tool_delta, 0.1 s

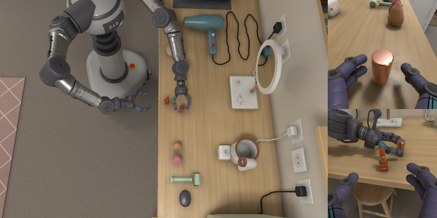R -17 1101 388, 93 30 23, 24 1 -97, 55, tips 0 -34 96, 8 33 97, -8 33 97. L 136 1153 377, 6 37 -93, -100 1 -6, 39, tips 0 28 97, 8 -23 97, -8 -23 97. Camera 1945, 5 95 30, 100 -5 0

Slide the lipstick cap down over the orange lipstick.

R500500500500500500499i500500500m500500500 L500500500500500500491t500495500i500505500m500505500
